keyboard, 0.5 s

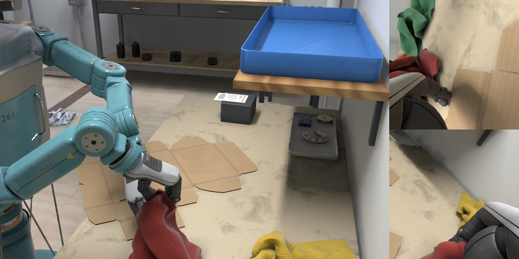R -68 501 688, 1 99 13, 100 -1 3, 0, tips 16 31 123, 21 45 124, 7 45 124. L -100 602 795, 44 89 11, 1 -13 99, 96, tips 15 12 123, 20 -110 122, 4 -106 125. Base. Camera 621, 0 43 90, 100 1 0

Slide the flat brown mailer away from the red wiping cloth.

R> a50 f14 s12 k3 e5 j1 L> d5 r2 w63 e5 index 1 4 1
